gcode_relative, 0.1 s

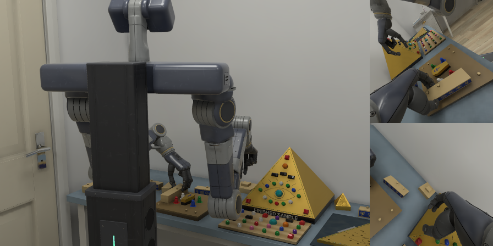R 441 -227 931, 0 0 -100, 100 0 0, 40, tips 15 19 125, 23 74 125, 7 74 125, -10 40 66, -21 39 60. L 445 25 853, -1 -1 -100, 23 97 -1, 30, tips 15 -25 124, 24 -70 126, 7 -70 125, -10 -43 56, -22 -42 51. Base. Camera -1164 -520 1423, 94 30 -18, 30 -95 -2

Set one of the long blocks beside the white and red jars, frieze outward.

T1 G91 G1 X0.0 Y0.0 Z0.0 A0.0 B0.0 C0.0 S39.9
T2 G91 G1 X0.3 Y0.6 Z-0.9 A0.0 B0.0 C0.0 S14.4
